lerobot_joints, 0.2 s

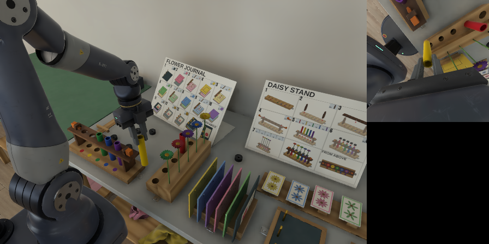R joints -7 13 113 -9 57 117, 356 5 221, -3 -14 -99, 97 -25 1, 23. Torso joints 548. Base. Camera -59 -439 727, 67 44 -60, 54 -84 -2
{"j1.pos": -6.6, "j2.pos": 12.8, "j3.pos": 113.4, "j4.pos": -9.2, "j5.pos": 56.8, "j6.pos": 116.5, "grip.pos": 21, "t1.pos": 548.3, "forward.pos": 0.0, "left.pos": 0.0, "turn_left.pos": 0.0}

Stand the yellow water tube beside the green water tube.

{"j1.pos": -12.9, "j2.pos": 10.0, "j3.pos": 108.8, "j4.pos": -7.9, "j5.pos": 65.1, "j6.pos": 120.5, "grip.pos": 18, "t1.pos": 548.3, "forward.pos": 0.0, "left.pos": -0.1, "turn_left.pos": 0.0}
